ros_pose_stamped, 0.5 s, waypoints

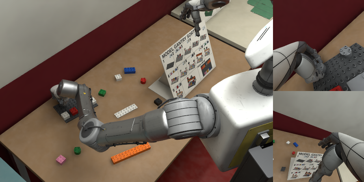R 558 -55 501, 0 0 -100, 100 0 0, 104, tips 9 -10 133, 25 112 135, 7 113 135, -11 113 131. L 721 499 27, 1 0 -100, -95 -32 -1, 23, tips 15 -29 134, 26 -68 135, 7 -68 135, -11 -47 60. Base. Camera -386 624 1306, 61 -30 -74, -37 -93 7
right_pose: {position: {x: 0.5585, y: -0.0551, z: 0.5005}, orientation: {x: -0.707, y: -0.707, z: 0.001, w: 0.000}}
right_gripper: {position: 0.1037}
right_thumb: {thumb_x: 0.0088, thumb_y: -0.0099, thumb_z: 0.1331}
right_index: {index_x: 0.0249, index_y: 0.1122, index_z: 0.1349}
right_middle: {middle_x: 0.0065, middle_y: 0.1127, middle_z: 0.1353}
right_ring: {ring_x: -0.0114, ring_y: 0.1131, ring_z: 0.1314}
left_pose: {position: {x: 0.7210, y: 0.4989, z: 0.0268}, orientation: {x: -0.813, y: 0.582, z: -0.005, w: 0.001}}
left_gripper: {position: 0.0229}
left_thumb: {thumb_x: 0.0151, thumb_y: -0.0293, thumb_z: 0.1338}
left_index: {index_x: 0.0258, index_y: -0.0683, index_z: 0.1355}
left_middle: {middle_x: 0.0065, middle_y: -0.0684, middle_z: 0.1346}
left_ring: {ring_x: -0.0106, ring_y: -0.0469, ring_z: 0.0600}
base: {forward: 0.0000, left: 0.0000, turn_left: 0.000}

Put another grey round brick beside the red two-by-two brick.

right_pose: {position: {x: 0.5598, y: -0.0533, z: 0.5003}, orientation: {x: -0.707, y: -0.707, z: 0.001, w: 0.000}}
left_pose: {position: {x: 0.7210, y: 0.4996, z: 0.0276}, orientation: {x: -0.813, y: 0.582, z: -0.003, w: -0.001}}
left_gripper: {position: 0.0287}
left_thumb: {thumb_x: 0.0147, thumb_y: -0.0258, thumb_z: 0.1335}
left_index: {index_x: 0.0260, index_y: -0.0719, index_z: 0.1356}
left_middle: {middle_x: 0.0075, middle_y: -0.0720, middle_z: 0.1348}
left_ring: {ring_x: -0.0106, ring_y: -0.0463, ring_z: 0.0603}
